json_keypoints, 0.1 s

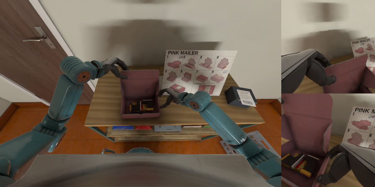R 430 -122 843, -6 54 -84, 100 4 -5, 70, tips 15 4 124, 21 89 126, 4 89 125. L 492 75 1011, 11 -60 -79, -99 -4 -11, 32, tips 15 -23 124, 21 -70 125, 4 -69 125. Base. Head 0 56. Camera 137 -1 1357, 56 0 -83, 0 -100 0
{"right": {"points": [437.6, -187.2, 943.9, 385.1, -123.9, 845.6, 474.9, -120.2, 841.2], "thumb": [15.2, 4.2, 124.1], "index": [21.1, 89.3, 125.6], "middle": [4.0, 89.1, 125.0]}, "left": {"points": [478.5, 146.7, 1105.9, 466.1, 73.9, 1007.8, 517.9, 76.1, 1013.5], "thumb": [15.2, -22.6, 124.0], "index": [20.7, -70.2, 125.2], "middle": [4.1, -69.4, 125.0]}, "base": [0.0, 0.0, 0.000], "head": [0.001, 0.979]}

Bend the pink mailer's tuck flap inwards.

{"right": {"points": [437.0, -185.6, 935.6, 384.3, -122.5, 837.4, 474.0, -118.7, 832.8], "thumb": [15.1, 4.4, 124.5], "index": [21.1, 88.6, 125.0], "middle": [4.0, 89.3, 125.0]}, "left": {"points": [475.8, 103.5, 1114.8, 469.7, 44.6, 1008.0, 515.0, 46.6, 1014.1], "thumb": [15.2, -25.6, 124.0], "index": [20.7, -66.2, 125.1], "middle": [4.1, -64.8, 124.9]}, "head": [0.002, 0.977]}
